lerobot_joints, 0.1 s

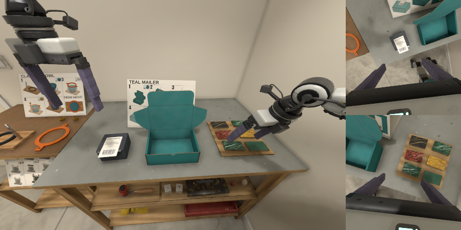R joints 102 55 -99 100 -87 70 26, 541 -238 147, 29 19 -94, 35 -93 -9, 128. L joints -27 130 46 93 -54 99 -150, 419 335 333, 0 0 -100, 0 -100 0, 128. Torso joints 389. Base. Head 8 36. Camera 157 12 514, 80 11 -59, 13 -99 0
{"right_j1.pos": 101.5, "right_j2.pos": 55.2, "right_j3.pos": -98.6, "right_j4.pos": 100.3, "right_j5.pos": -87.2, "right_j6.pos": 69.9, "right_j7.pos": 25.6, "right_grip.pos": 100, "left_j1.pos": -26.9, "left_j2.pos": 129.8, "left_j3.pos": 46.3, "left_j4.pos": 92.8, "left_j5.pos": -54.1, "left_j6.pos": 99.0, "left_j7.pos": -149.6, "left_grip.pos": 100, "t1.pos": 388.6, "forward.pos": 0.0, "left.pos": 0.0, "turn_left.pos": 0.0, "pan.pos": 7.7, "tilt.pos": 35.8}

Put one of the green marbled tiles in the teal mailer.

{"right_j1.pos": 106.2, "right_j2.pos": 51.8, "right_j3.pos": -104.9, "right_j4.pos": 99.5, "right_j5.pos": -89.6, "right_j6.pos": 68.0, "right_j7.pos": 35.1, "right_grip.pos": 100, "left_j1.pos": -26.9, "left_j2.pos": 129.8, "left_j3.pos": 46.3, "left_j4.pos": 92.8, "left_j5.pos": -54.1, "left_j6.pos": 99.0, "left_j7.pos": -149.6, "left_grip.pos": 100, "t1.pos": 388.4, "forward.pos": 0.0, "left.pos": 0.0, "turn_left.pos": 0.0, "pan.pos": 7.7, "tilt.pos": 35.8}
